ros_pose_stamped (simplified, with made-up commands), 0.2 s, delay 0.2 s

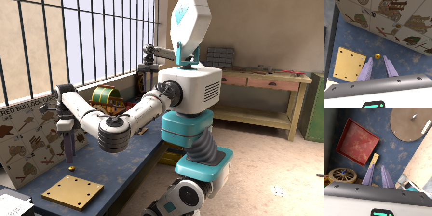R 450 -200 988, 0 0 -100, -87 -49 0, 26. L 295 498 864, 1 0 -100, 69 -72 1, 40. Base. Camera -435 970 1334, 52 -80 -31, -83 -56 4
right_pose: {position: {x: 0.4499, y: -0.2001, z: 0.9882}, orientation: {x: -0.862, y: 0.507, z: -0.001, w: 0.002}}
right_gripper: {position: 0.0261}
left_pose: {position: {x: 0.2946, y: 0.4975, z: 0.8641}, orientation: {x: 0.927, y: 0.374, z: 0.003, w: 0.002}}
left_gripper: {position: 0.0402}
base: {forward: 0.0000, left: 0.0000, turn_left: 0.000}

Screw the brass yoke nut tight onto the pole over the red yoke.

right_pose: {position: {x: 0.4499, y: -0.2000, z: 0.9883}, orientation: {x: -0.862, y: 0.506, z: -0.001, w: 0.002}}
left_pose: {position: {x: 0.2948, y: 0.4983, z: 0.8588}, orientation: {x: 0.927, y: 0.374, z: 0.003, w: 0.003}}
